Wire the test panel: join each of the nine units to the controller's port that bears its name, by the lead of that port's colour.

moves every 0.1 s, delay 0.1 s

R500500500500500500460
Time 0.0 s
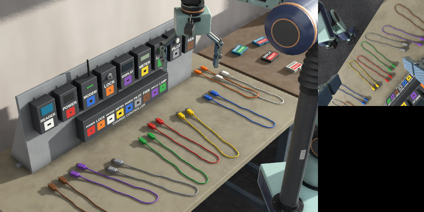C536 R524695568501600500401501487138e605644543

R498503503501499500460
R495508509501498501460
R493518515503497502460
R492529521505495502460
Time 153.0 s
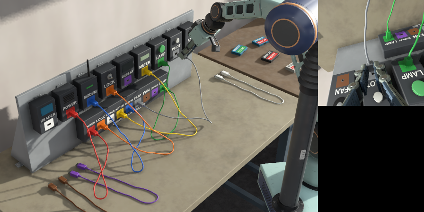C536 R525750685457582539434500425015e600663589

R500500500499500500500
R499500500
R498500502
R496500503
R496500503
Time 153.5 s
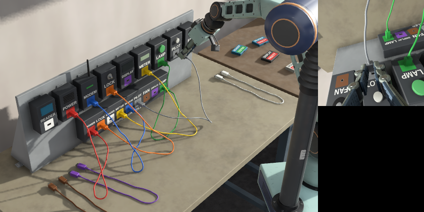C536 R524750686457582538434500425015e600664589

R496500503
R496500504500501500500
R496500505
R495500505
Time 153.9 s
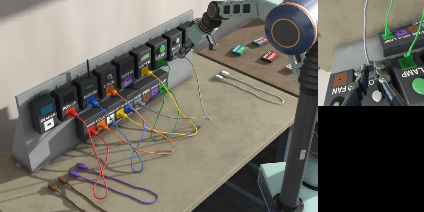C536 R523750687458582538433500426015e598666590

R495500505
R495500505
R493500506
R492500508
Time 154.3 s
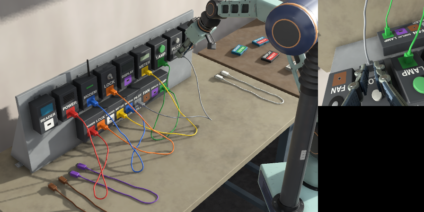C536 R522750688458583537433499426015e597667592

R491500508
R492500508
R490500510
R488500511
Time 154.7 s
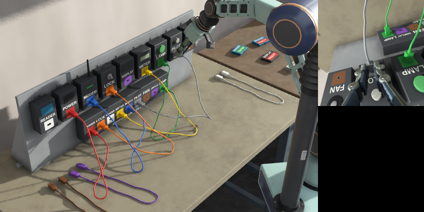C536 R521750689459583536433499426015e596668593

R487501513
R485501514
R483501516
R497504503500500500500
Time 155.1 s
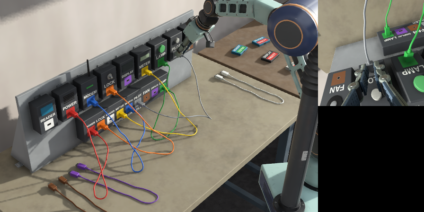C536 R521750689460584535433499426015e595670594

hold
hold
hold
hold
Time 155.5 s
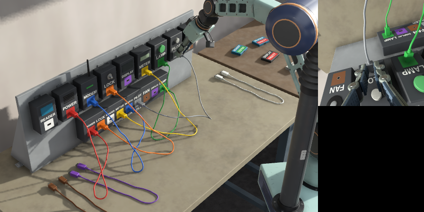C536 R521750689459584536433499426015e595668593

hold
R499504501
R501504499
R502504499
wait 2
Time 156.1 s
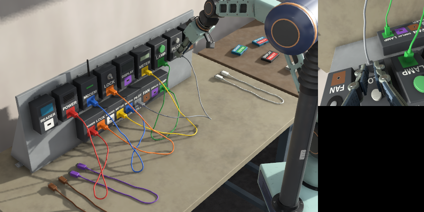C536 R521750689459583537433499426015e596668592

R500500500500500500500
hold
hold
hold
R500500500500500500517
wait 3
